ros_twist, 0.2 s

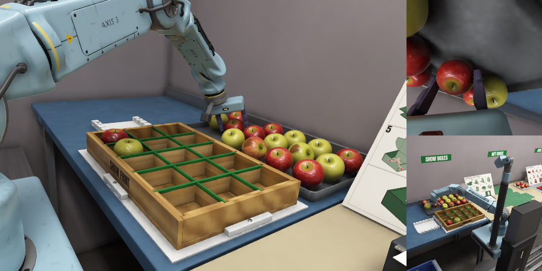R 721 337 38, 38 -3 -92, -62 73 -28, 64. Base. Camera 106 -357 299, 58 75 -30, 80 -59 8

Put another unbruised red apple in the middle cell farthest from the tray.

twist: {linear: {x: -0.015, y: -0.007, z: 0.129}, angular: {x: -0.01, y: 0.07, z: 0.00}}
gripper: {position: 0.061}
cmd_vel: {linear: {x: 0.000, y: 0.000}, angular: {z: 0.00}}
